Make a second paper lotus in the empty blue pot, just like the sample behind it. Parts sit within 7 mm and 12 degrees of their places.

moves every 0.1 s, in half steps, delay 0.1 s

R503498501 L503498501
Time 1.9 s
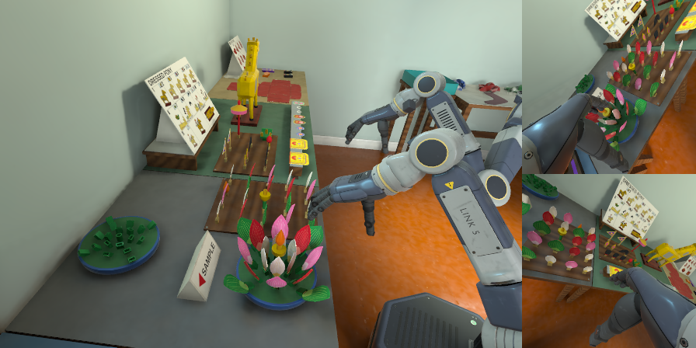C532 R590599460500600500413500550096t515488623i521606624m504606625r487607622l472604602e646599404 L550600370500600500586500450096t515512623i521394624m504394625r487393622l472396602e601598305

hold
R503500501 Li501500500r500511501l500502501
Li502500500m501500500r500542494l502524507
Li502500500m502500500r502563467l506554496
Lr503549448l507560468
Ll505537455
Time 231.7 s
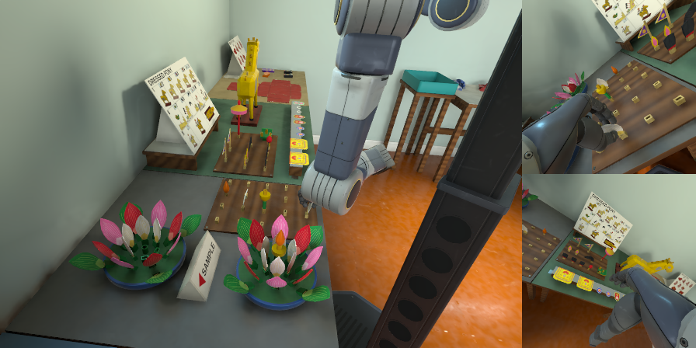C532 R598550529500600500405500532096t515488623i521606624m504606625r487607622l472604602e560481492 L546636431478598502597522491005t515463625i524444626m507443625r490460566l479461560e539576366

Lt500495500i500506500m500505500
Lt500500499i500502499m500501500
Lt501497498i499502498r500499499l500500499
Li499501499m499500499r500499498l500500498
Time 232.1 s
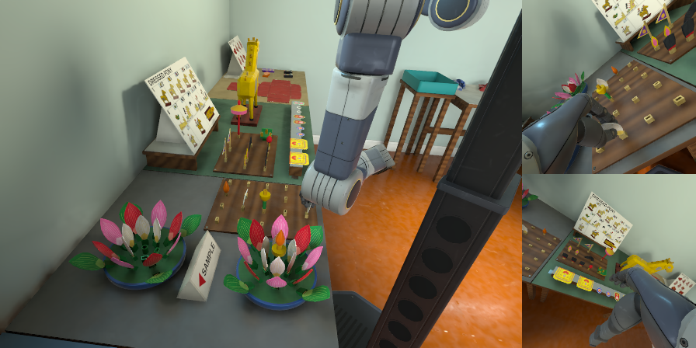C532 R598550529500600500405500532096t515488623i521606624m504606625r487607622l472604602e560481492 L546636431478598502597522491000t515463625i524448626m507446626r490460566l479461560e539576366

Lt501496499i500499499r500500497l500500497
Li500499499r500500497
hold
L499496498
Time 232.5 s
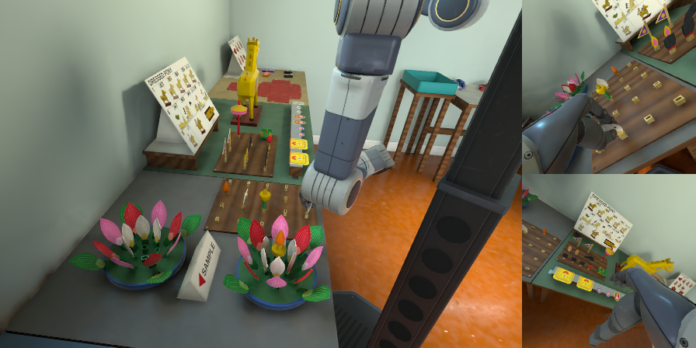C532 R598550529500600500405500532096t515488623i521606624m504606625r487607622l472604602e560481492 L546636431478598502597522491000t515463624i523449626m506446625r490460563l478461557e539576366

L499490498
L499478498
L499462498
L488448504500498500500
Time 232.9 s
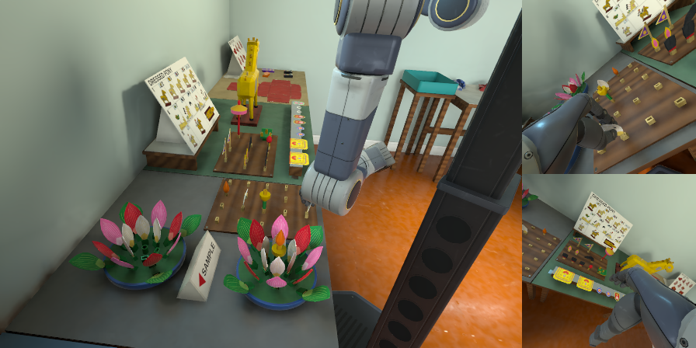C532 R598550529500600500405500532096t515488623i521606624m504606625r487607622l472604602e560481492 L546633431479598502597522491000t515463624i523449626m506446625r490460562l478461557e539576365

L470438511501494497500
L444434518501488497500i501497500m500502499
L421438522500482496500
L406442518500478496500
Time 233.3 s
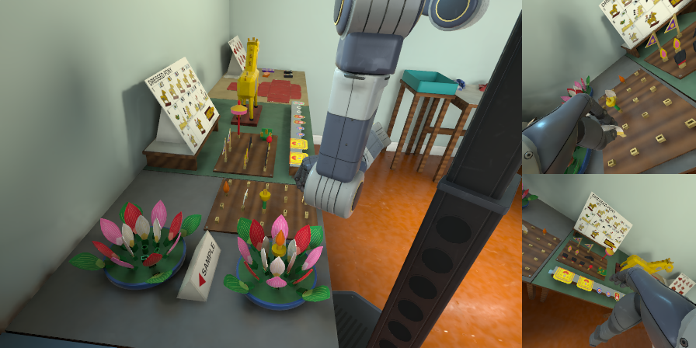C532 R598550529500600500405500532096t515488623i521606624m504606625r487607622l472604602e560481492 L537619435481598501598520497000t514463624i523450626m506446625r490460562l478461557e540576363

L398446513500476496500
L394456504502472495500
L391466495503470496500
L390476484503466496500
